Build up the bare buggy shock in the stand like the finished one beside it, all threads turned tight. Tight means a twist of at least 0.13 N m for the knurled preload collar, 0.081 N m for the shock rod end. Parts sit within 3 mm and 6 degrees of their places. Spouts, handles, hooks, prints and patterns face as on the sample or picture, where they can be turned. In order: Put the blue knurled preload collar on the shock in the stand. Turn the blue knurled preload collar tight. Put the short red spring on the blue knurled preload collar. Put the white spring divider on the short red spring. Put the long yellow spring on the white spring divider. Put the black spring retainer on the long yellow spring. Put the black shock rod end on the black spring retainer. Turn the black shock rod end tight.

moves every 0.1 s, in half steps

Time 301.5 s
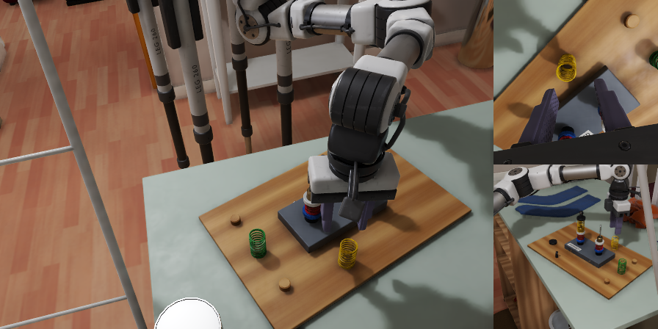C545 R530633343500600501400500500042e564592424

R513536488
R506522497
hold
R500500500499500501500
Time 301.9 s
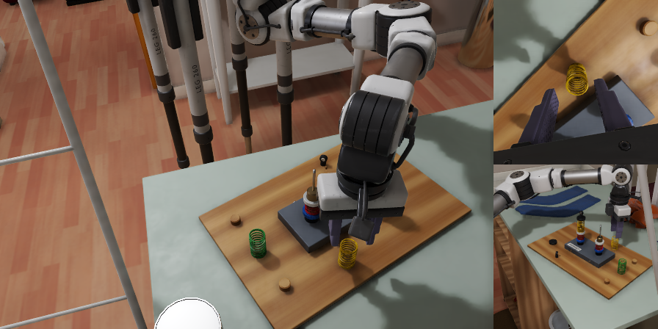C545 R531638341500600500400500500042e564595423

hold
R500504500
R499518501
R497534503
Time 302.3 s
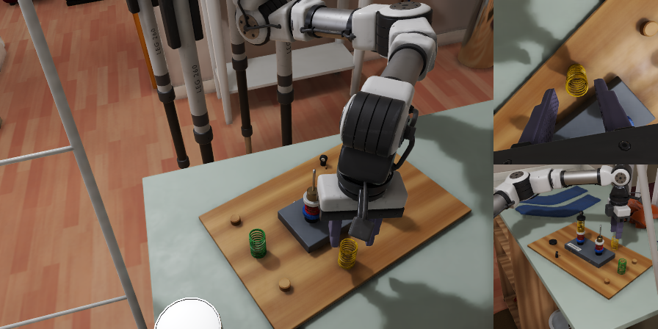C545 R531639341500600500400500500042e565596424

R499542501e507530499
R501538501e506526497
R501522501
R500506500
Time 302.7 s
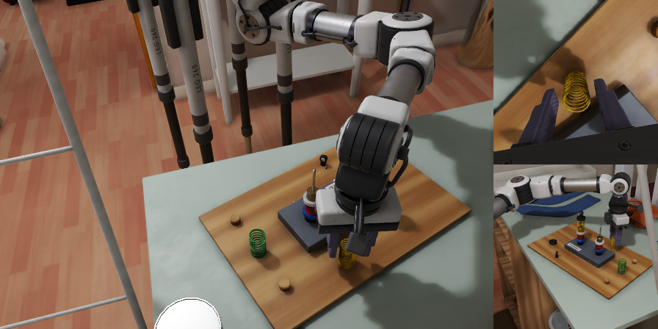C545 R531647342500600500400500500042e566600424

hold
R500500500500500500483
hold
hold
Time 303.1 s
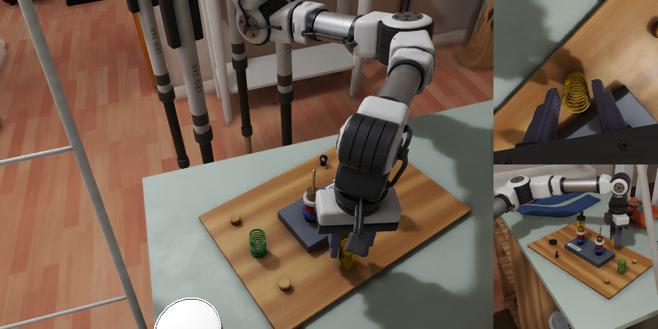C545 R531647342500600500400500500029e566600424

hold
hold
hold
R500480500500500500497
R499456501
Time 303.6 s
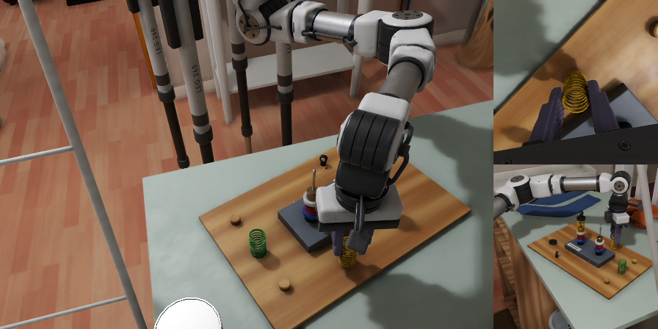C545 R531644342500600500400500500028e566599424

R496428507
R491408514
R485400525
R478402535
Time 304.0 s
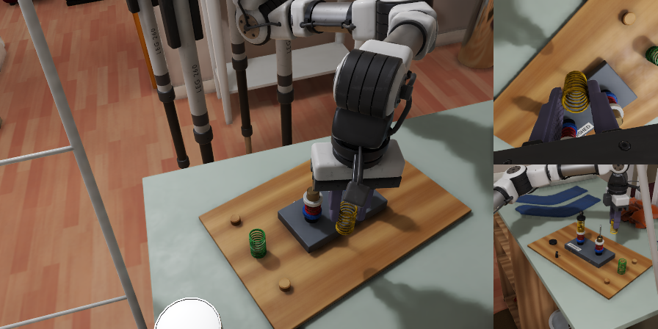C545 R529624346500600500400500500028e564590425

R472410549
R466420557
R465438559501500499500
R466460554
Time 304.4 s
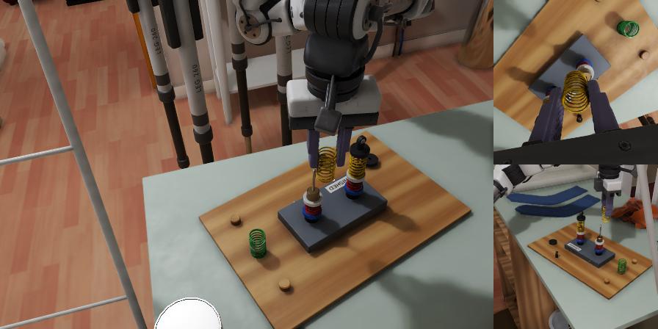C545 R521608358500600499400500500028e565581430

R476486539
R488506522
R496510510
R499504501
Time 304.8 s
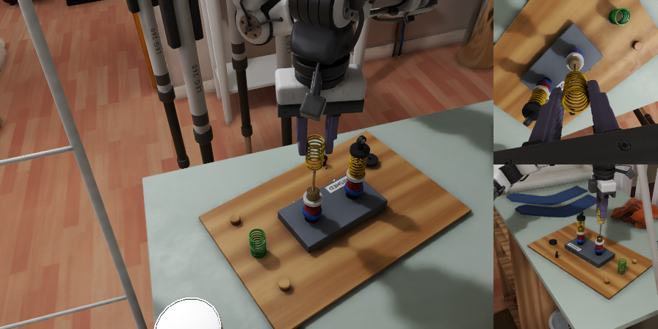C545 R519609362500600500400500500028e566580432

hold
hold
R501518499
R501538499
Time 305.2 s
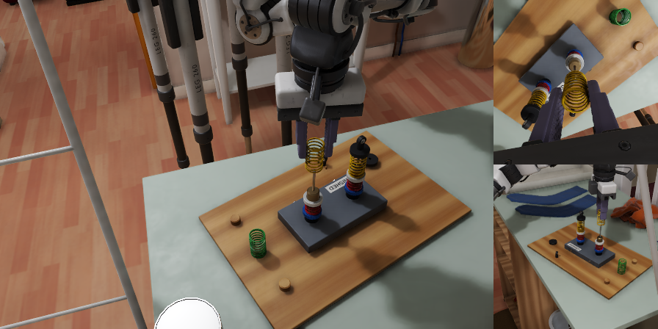C545 R519611362500600500400500500028e567580432

R501554499
R501560499e516536499
R501552499
R500538500
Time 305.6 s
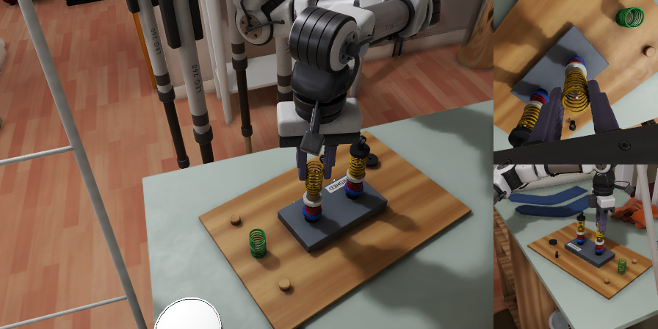C545 R519623361500600500400500500028e569587432

R500532500
R500528500500500500511
R500518500
hold
